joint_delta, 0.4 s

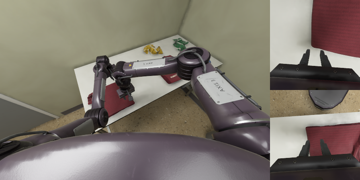R joints 87 -2 -110 80 -71 -3 141, 447 58 915, 5 -2 -100, -51 86 -5, 33. L joints 31 -8 10 71 -8 -92 34, 635 171 916, 15 -19 -97, -50 83 -24, 33. Torso joints 818. Base. Head 0 57. Camera 129 -1 1515, 53 0 -85, 0 -100 0

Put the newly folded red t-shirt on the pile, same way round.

R501498501502498498504500 L497499502507499498499500 B536444503
